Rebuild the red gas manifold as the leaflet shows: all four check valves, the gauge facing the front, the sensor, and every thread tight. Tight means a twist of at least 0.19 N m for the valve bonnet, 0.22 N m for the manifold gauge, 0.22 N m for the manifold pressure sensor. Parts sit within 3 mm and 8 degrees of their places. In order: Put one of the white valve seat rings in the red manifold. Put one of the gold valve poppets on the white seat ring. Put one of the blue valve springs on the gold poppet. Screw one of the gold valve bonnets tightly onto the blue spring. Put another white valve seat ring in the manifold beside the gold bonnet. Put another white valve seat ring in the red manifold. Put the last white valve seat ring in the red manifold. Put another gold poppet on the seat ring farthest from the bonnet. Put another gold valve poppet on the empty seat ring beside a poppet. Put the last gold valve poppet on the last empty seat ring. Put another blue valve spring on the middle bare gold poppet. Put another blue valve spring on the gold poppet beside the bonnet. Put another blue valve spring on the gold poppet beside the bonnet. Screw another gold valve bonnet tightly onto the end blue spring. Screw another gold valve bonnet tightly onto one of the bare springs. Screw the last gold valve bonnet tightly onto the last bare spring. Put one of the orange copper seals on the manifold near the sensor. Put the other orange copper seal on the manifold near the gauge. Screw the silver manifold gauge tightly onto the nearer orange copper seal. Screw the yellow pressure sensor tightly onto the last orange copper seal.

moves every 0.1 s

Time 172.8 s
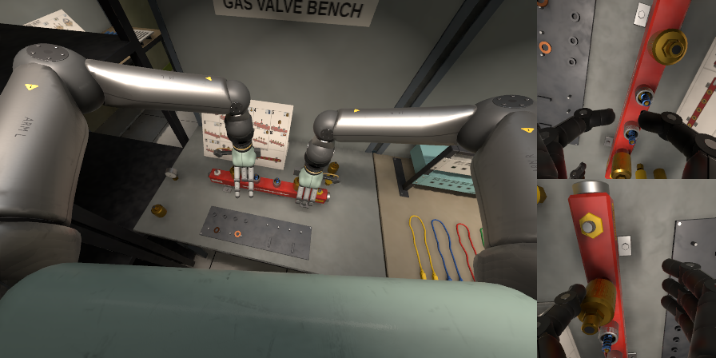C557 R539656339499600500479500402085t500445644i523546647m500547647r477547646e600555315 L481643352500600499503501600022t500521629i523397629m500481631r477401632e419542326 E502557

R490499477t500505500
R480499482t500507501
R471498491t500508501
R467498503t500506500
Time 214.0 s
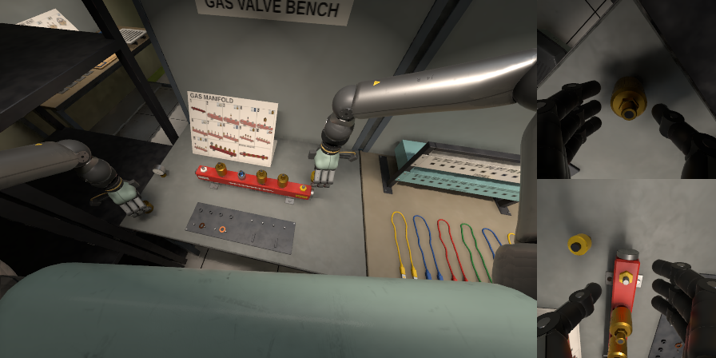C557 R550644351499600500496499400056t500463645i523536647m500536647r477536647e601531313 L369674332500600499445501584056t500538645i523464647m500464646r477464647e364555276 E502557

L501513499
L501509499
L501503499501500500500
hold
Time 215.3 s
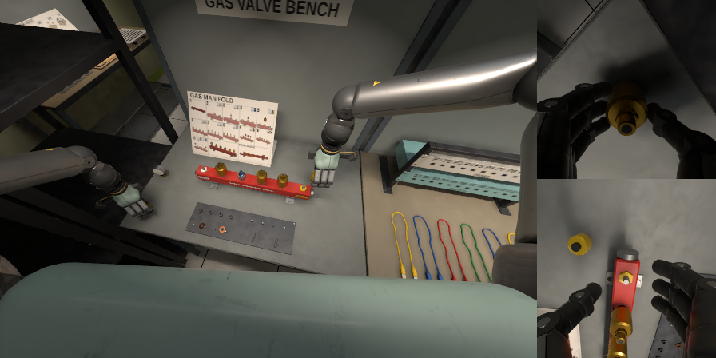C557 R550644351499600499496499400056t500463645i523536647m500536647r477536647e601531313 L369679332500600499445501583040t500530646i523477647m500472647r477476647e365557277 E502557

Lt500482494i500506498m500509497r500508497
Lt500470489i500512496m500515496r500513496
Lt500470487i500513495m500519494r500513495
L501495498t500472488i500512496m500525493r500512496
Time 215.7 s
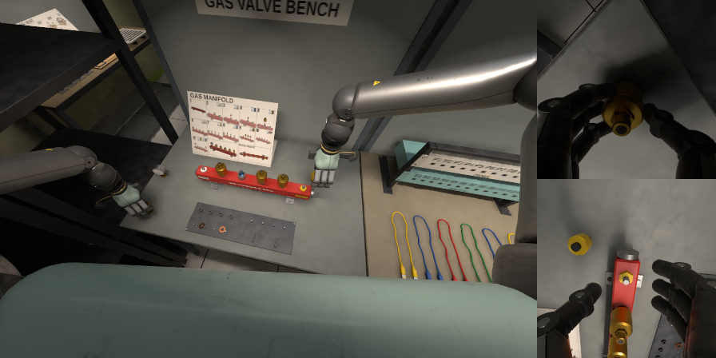C557 R550644351499600499496499400056t500463645i523536647m500536647r477536647e601531313 L369679332500600499445501583037t500525644i523481645m500470647r477482645e365557277 E502557

L501490499
L504480501m500526492
L510470502
L523461506
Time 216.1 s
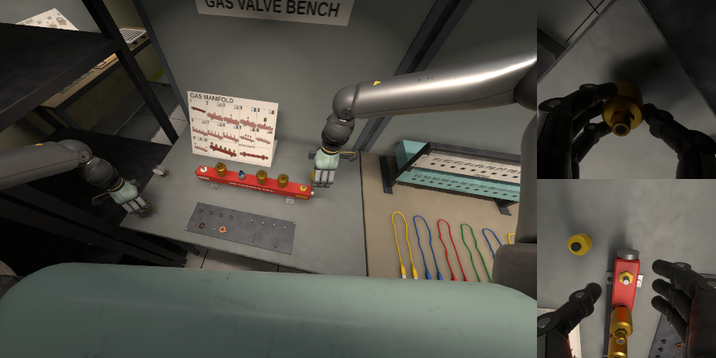C557 R551644351499600499496499400056t500463645i523536647m500536647r477536647e601531313 L371671332500600500445501583037t500524644i523481645m500470647r477482645e363554274 E502557

L535458510
L545461514
L552467516
L555473517i500509497r500510497
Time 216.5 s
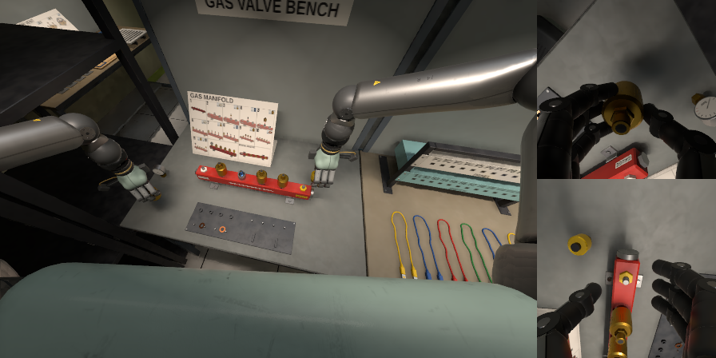C557 R551644351499600499496499400056t500463645i523536647m500536647r477536647e601531313 L389655339500600500445500583037t500524644i523482645m500470647r477483645e365550279 E502557

L557477517
L558481517e524491539
L559484517500501500500t500474489e528490541
L560486518e533493542
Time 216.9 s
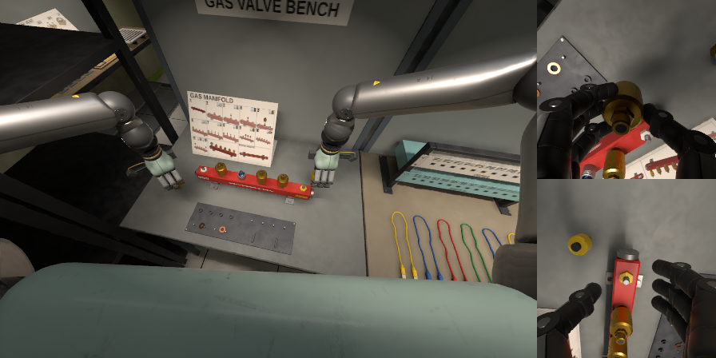C557 R550644351499600499496499400056t500463645i523536647m500536647r477536647e601531313 L414647347500600500445500584037t500524644i523482645m500470647r477483645e374547294 E502557

L561489518e538497542
L561491518e541498540
L559494517e546491538
L560495518t500475490i500508498m500525492e549491536
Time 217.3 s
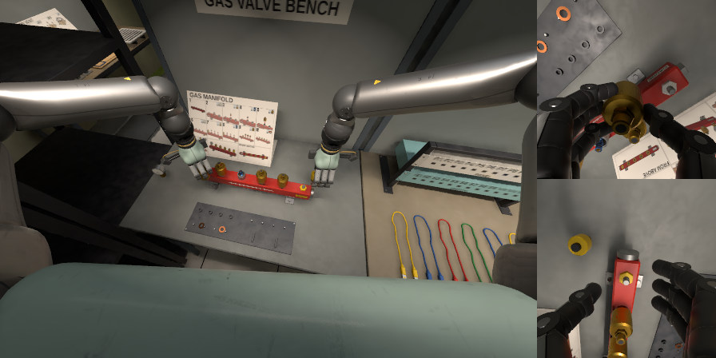C557 R550643350499600499496499400056t500463645i523536647m500536647r477536647e601531312 L440644356500600500445500584037t500524644i523482645m500470647r477483645e391543311 E502557

L559496519e553497533
L558500517e552502528
L557502517e553506524
L548502514e548506518
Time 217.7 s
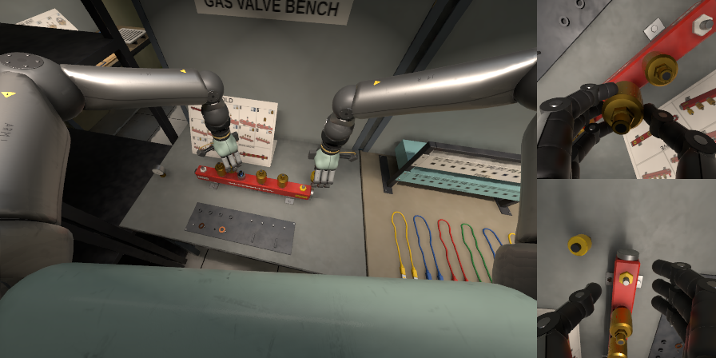C557 R550644350499600499496499400056t500463645i523536647m500536647r477536647e600531313 L465644365500600499445500584037t500524644i523482645m500470647r477483645e413544323 E502557

L537502510t500476491r500509497e538505512
L519501505
L505499500
Li500507498
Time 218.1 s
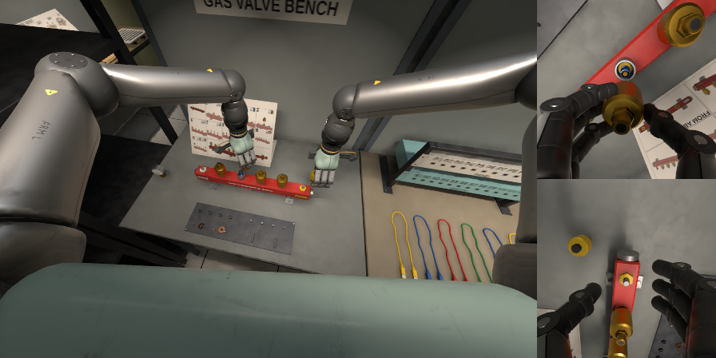C557 R550643350499600499496499400056t500463645i523536647m500536647r477536647e600531312 L475645368500600500445500584037t500525644i523482645m500470647r477483645e423545326 E502557

hold
L499499499
hold
L497500496t500477491
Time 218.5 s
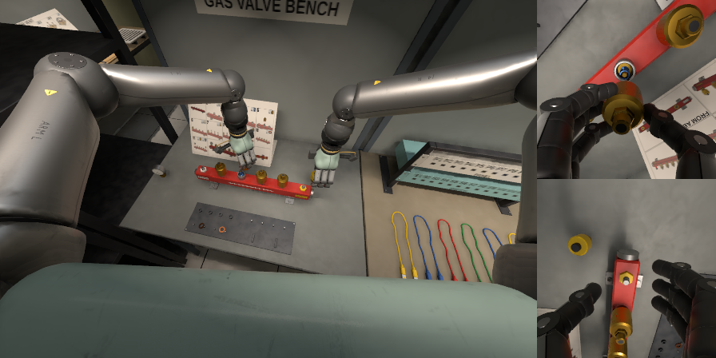C557 R550643350499600499496499400056t500463645i523536647m500536647r477536647e601531312 L475646368500600500445500584037t500525644i523482645m500470647r477483645e423545326 E502557

L490501491
L487503489
L489505491
L494506494
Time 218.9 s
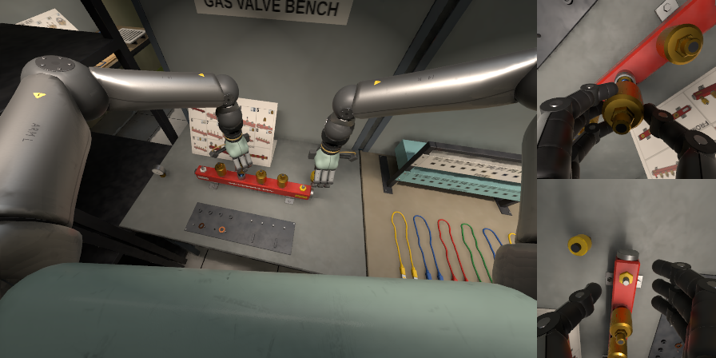C557 R550643350499600499496499400056t500463645i523536647m500536647r477536647e601531313 L471648365500600500445500584037t500525644i523482645m500470647r477483645e418546325 E502557

L498507497
L500508499
L500508499
L500507498
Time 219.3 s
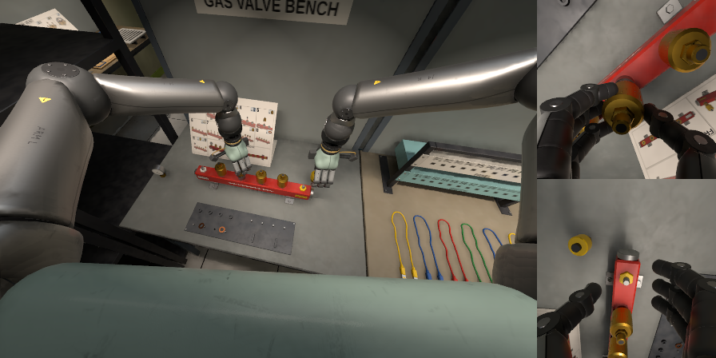C557 R550643350499600499496499400056t500463645i523536647m500536647r477536647e600531312 L470652365500600500445500584037t500525644i523482645m500470647r477483645e418548325 E502557

L500507498
L500507499
L500507499
L500506499
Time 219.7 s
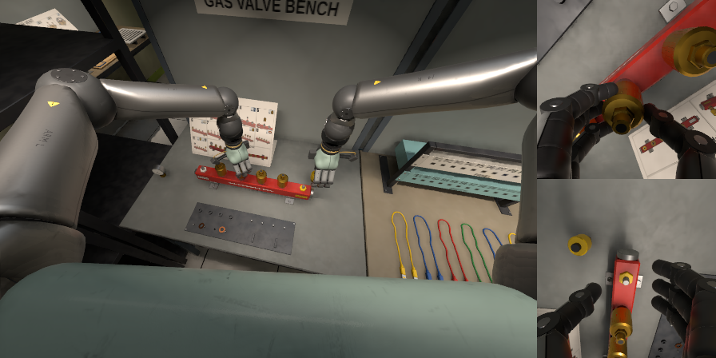C557 R550643350499600499496499400056t500463645i523536647m500536647r477536647e601531313 L471656365500600500445500584037t500525644i523482645m500470647r477483645e418551325 E502557

L500504498
L501501498500512500500
L500501499500532500500
Re498500501 L500500499501546500500e509488502
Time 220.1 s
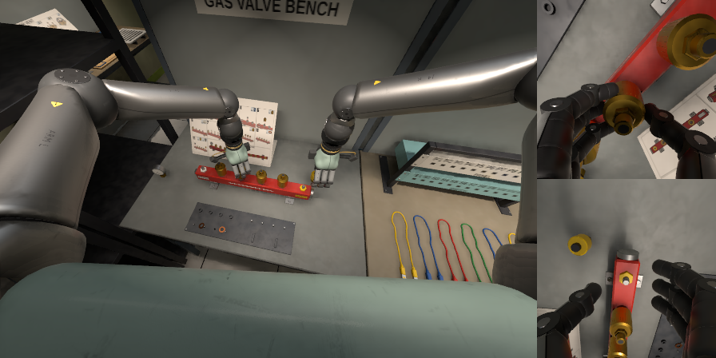C557 R550643350499600500496499400056t500463645i523536647m500536647r477536647e601531313 L471657365500600499465501594037t500525644i523483645m500471647r477483645e419550326 E502557

L500499498501552501500
L500498498501541501500
L500496498501519500500t500476491i500505499m500523493r500507498
hold
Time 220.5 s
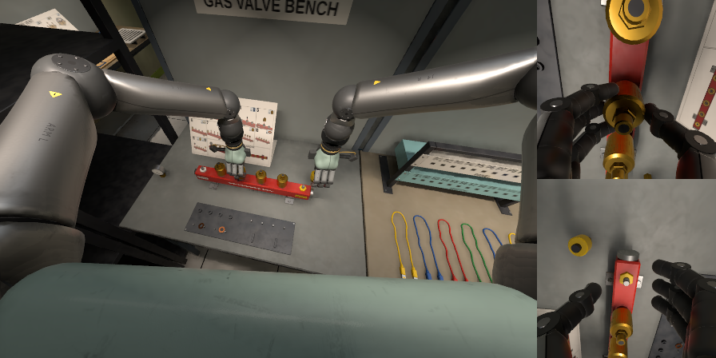C557 R550644350499600499496499400056t500463645i523536647m500536647r477536647e600531312 L471656364500600499520501598037t500526645i523483645m500471647r477484645e421545326 E502557

hold
hold
L499496499t500477492i500504499
Lm500522493r500506498
L499498496t500488497i500502500m500512498r500503499
